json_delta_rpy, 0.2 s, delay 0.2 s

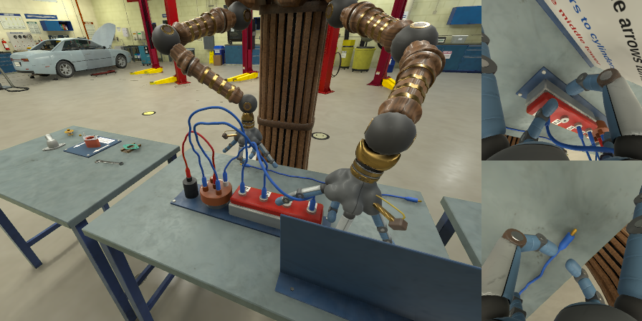R 440 -58 41, 0 0 -100, -98 18 0, 27, tips 0 -23 163, 145 0 159, 0 23 163, -146 0 158. L 848 332 141, 0 -21 -98, 100 3 -1, 27, tips 0 23 163, 145 0 159, 0 -23 163, -145 0 157. Base. Camera 1316 283 592, -79 -34 -51, -39 92 -2

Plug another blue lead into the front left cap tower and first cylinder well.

{"left": {"position": {"x": -9.5, "y": 1.3, "z": 0.3}, "ring": {"ring_x": -1.0, "ring_y": -0.7, "ring_z": -0.6}}}
